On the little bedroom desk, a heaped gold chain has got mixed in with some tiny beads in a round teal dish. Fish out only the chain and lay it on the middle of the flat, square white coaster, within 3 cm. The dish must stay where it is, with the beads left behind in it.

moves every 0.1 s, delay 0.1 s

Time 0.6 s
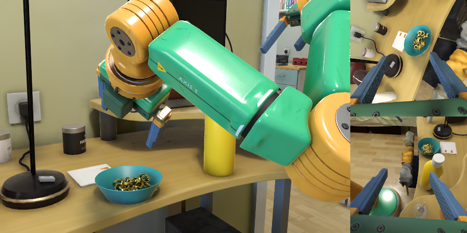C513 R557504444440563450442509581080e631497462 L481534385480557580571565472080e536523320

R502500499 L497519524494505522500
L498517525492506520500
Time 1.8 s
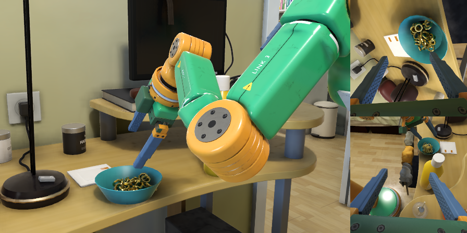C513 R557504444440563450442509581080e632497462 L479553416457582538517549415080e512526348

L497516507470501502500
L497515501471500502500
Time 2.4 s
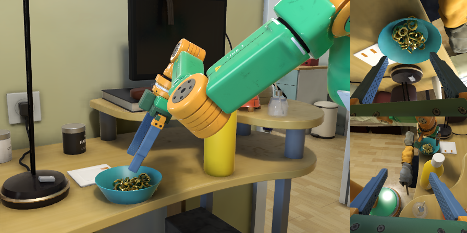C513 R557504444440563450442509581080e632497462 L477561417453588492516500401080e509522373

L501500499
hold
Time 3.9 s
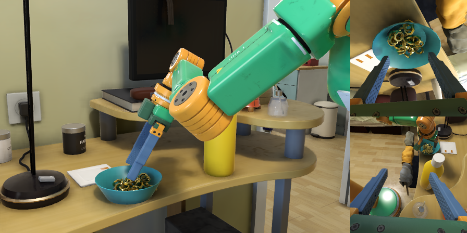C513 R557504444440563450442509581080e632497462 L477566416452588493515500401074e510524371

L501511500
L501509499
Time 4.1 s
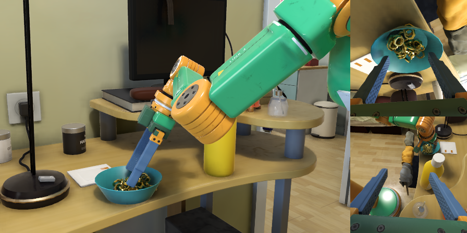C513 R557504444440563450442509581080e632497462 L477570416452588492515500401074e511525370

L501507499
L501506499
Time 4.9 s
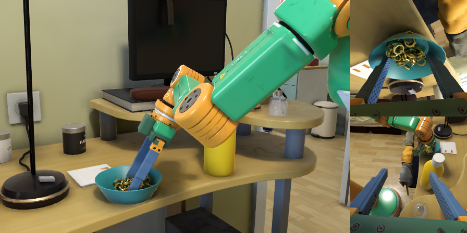C513 R557504444440563450442509581080e632497462 L477573416452588493514500401064e511526370

L500500499500500500490
L501500500500500500490
L501500500500500500490
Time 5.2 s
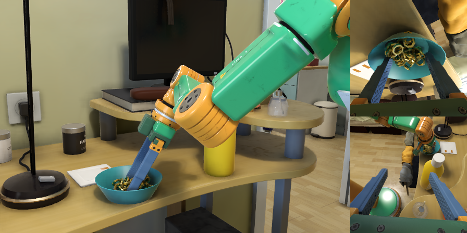C513 R557504444440563450442509581080e632497462 L477573416452588493514500401064e511525370

hold
hold
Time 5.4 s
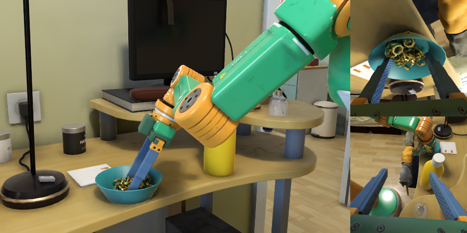C513 R557504444440563450442509581080e632497462 L477573416452588493514500401064e511525370

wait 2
L500498499
L500495499
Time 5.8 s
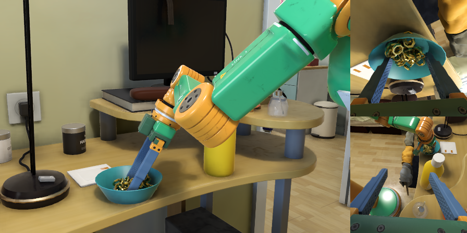C513 R557504444440563450442509581080e632497462 L477572416452588493514500401064e511525370

L500490499
L500485499
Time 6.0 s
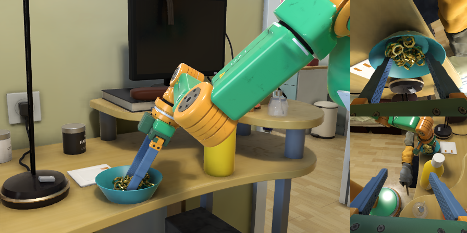C513 R557504444440563450442509581080e632497462 L477570416453588493514500401064e511525370

L499480501
L498477502
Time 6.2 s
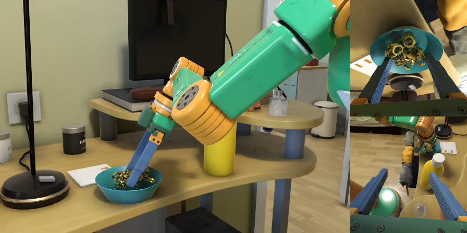C513 R557504444440563450442509581080e632497462 L476566416453588493514500401064e510524371

L498480502
L498486502
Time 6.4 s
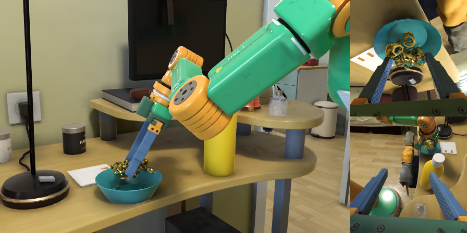C513 R557504444440563450442509581080e632497462 L476562417453588493514500401064e509522372

L499493501
hold
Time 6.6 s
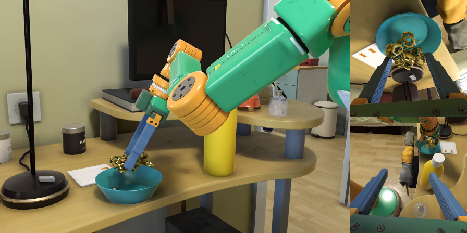C513 R557504444440563450442509581080e632497462 L475560418453588493514500401064e509522373

hold
L495499504501504500500
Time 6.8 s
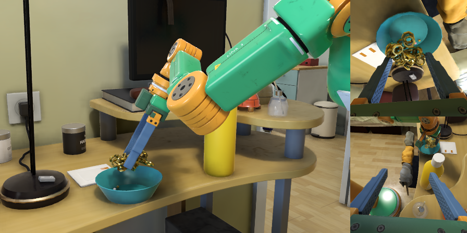C513 R557504444440563450442509581080e632497462 L475560417452588493514500401064e509522373

L488497510501508500500
L482496516500512500500
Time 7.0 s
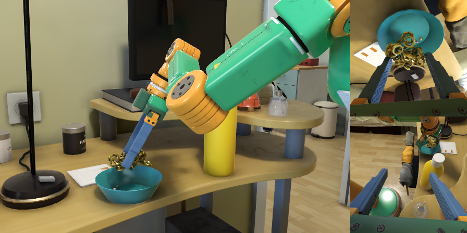C513 R557504444440563450442509581080e632497462 L473560420453588496509500400064e508520373

L479496519500516500500
L477497521501518501500
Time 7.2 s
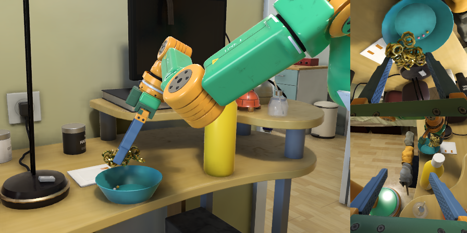C513 R557504444440563450442509581080e632497462 L468559424453588501498499400064e507518375

L476498521501518501500
L476499521501518501500
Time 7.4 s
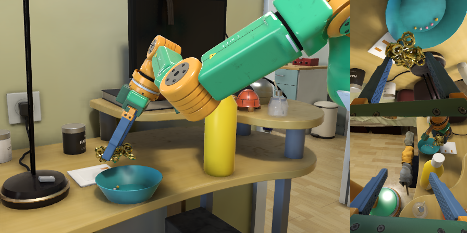C513 R557504444440563450442509581080e632497462 L463559429453588507485500401064e506516377

L477501521501518501500
L478505521501518501500
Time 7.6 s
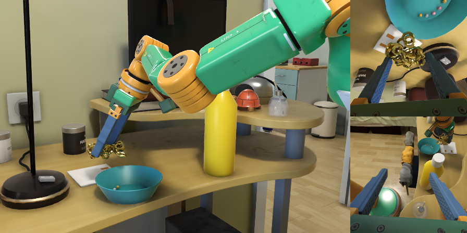C513 R557504444440563450442509581080e632497462 L457559433455588513472500404064e505513379

L480510520501517501500
L485517516500517501500
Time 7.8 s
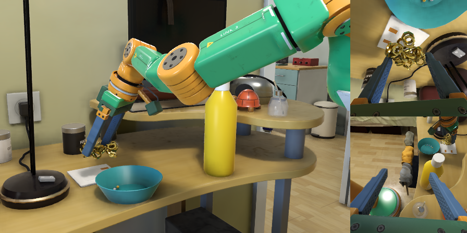C513 R557504444440563450442509581080e632497462 L453561438457588519460501408064e505511382

L491523511500516501500
L497521505501510501500
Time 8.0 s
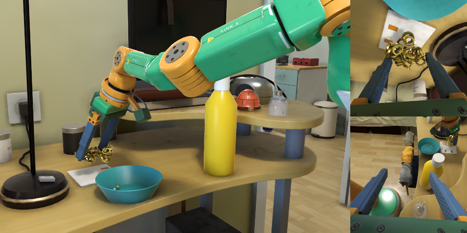C513 R557504444440563450442509581080e632497462 L450566441459588524449500414064e507509386

L500516501
L501511499
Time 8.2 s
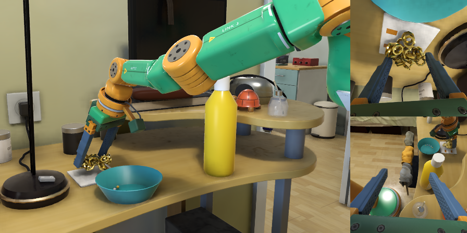C513 R557504444440563450442509581080e632497462 L450570441459588526447500415064e507509387

L502507499
L503503498
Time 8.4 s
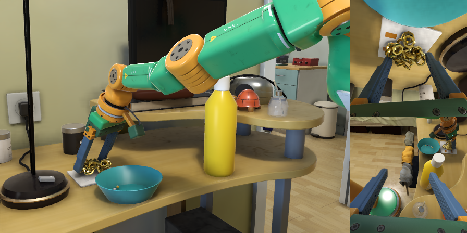C513 R557504444440563450442509581080e632497462 L450572441459588526447500415064e508508389

hold
hold
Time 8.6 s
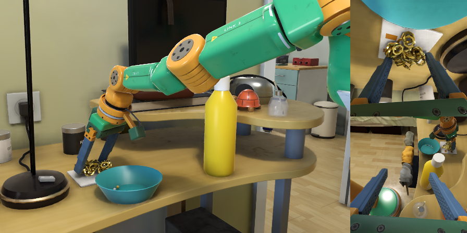C513 R557504444440563450442509581080e632497462 L450572441459587526447500415064e508509388

hold
L501500498500500500516
hold
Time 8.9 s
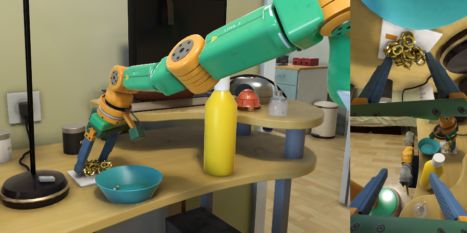C513 R557504444440563450442509581080e632497462 L450572441459588526447500415066e508509389

hold
hold
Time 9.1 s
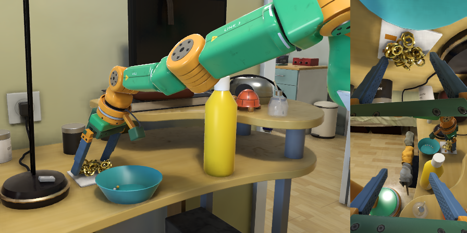C513 R557504444440563450442509581080e632497462 L450572441459588526447500415080e508509389

L503495498
L503489498
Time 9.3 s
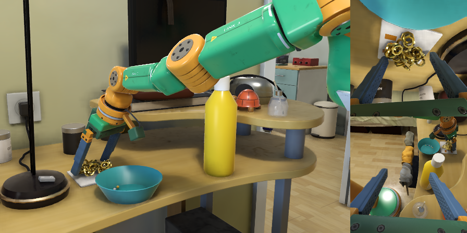C513 R557504444440563450442509581080e632497462 L450572441459588526447500415080e508509388

L503480497
L505469495
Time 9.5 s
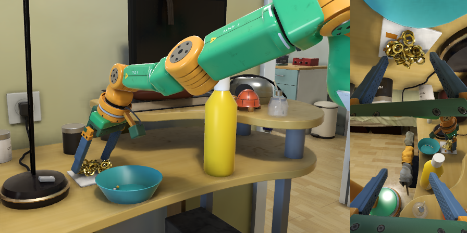C513 R557504444440563450442509581080e632497462 L450569441459588526447500415080e507510386

L510465492
L515465490
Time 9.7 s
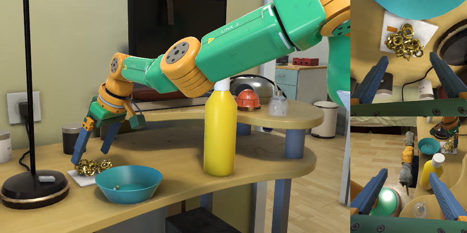C513 R557504444440563450442509581080e632497462 L451562440459587526447500415080e504510381

L516471489
L513481491e494497489
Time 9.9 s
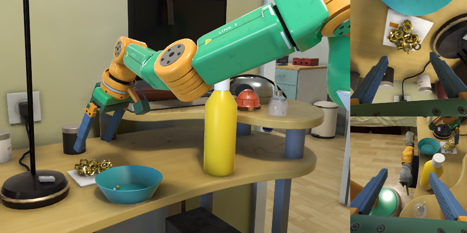C513 R557504444440563450442509581080e632497462 L454555438459587526447500416080e503511377

L509490494
hold
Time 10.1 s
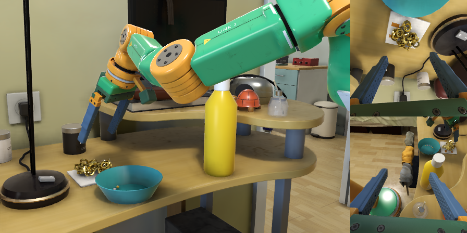C513 R557504444440563450442509581080e632497462 L457551437459587526447500416080e502510375

L502499499
hold
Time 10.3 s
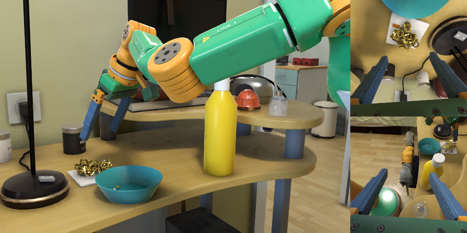C513 R557504444440563450442509581080e632497462 L457551436459588526447500415080e502510375

hold
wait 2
L502499499
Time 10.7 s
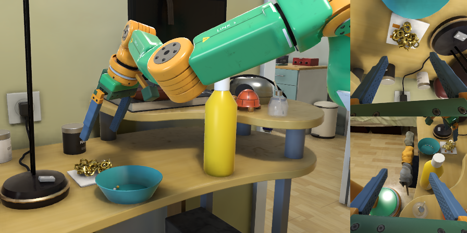C513 R557504444440563450442509581080e632497462 L457551436459588526447500415080e502510375

hold
hold
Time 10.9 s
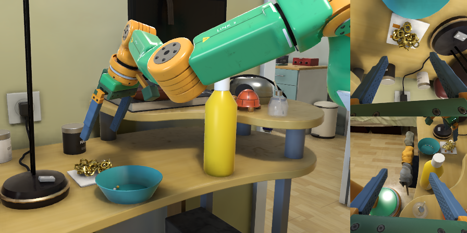C513 R557504444440563450442509581080e632497462 L458551436459588526447500415080e502510375

hold
hold
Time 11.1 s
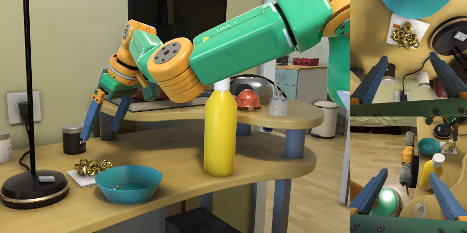C513 R557504444440563450442509581080e632497462 L458551436459588526447500415080e502510375

hold
hold
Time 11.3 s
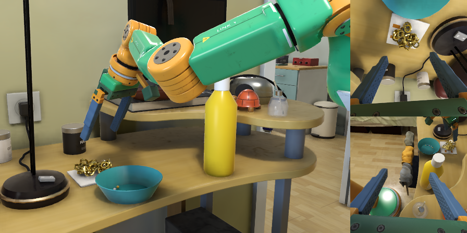C513 R557504444440563450442509581080e632497462 L458551436460588526447500415080e502510375

hold
hold
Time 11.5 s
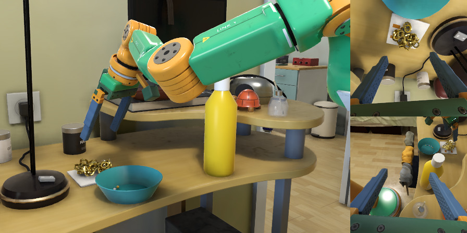C513 R557504444440563450442509581080e632497462 L458551436460588526447500415080e502510375

done
